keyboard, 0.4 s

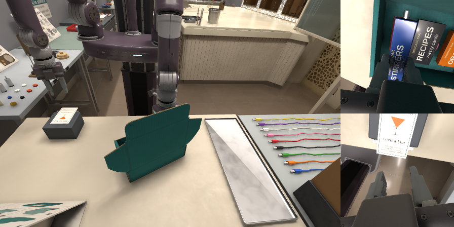R -483 407 615, 0 100 1, -90 0 -44, 42. L 6 469 463, 0 100 0, -85 0 -52, 28. Base. Camera 581, 4 64 77, 100 -6 0

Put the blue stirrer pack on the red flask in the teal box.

L> d10 f46 s12 x28
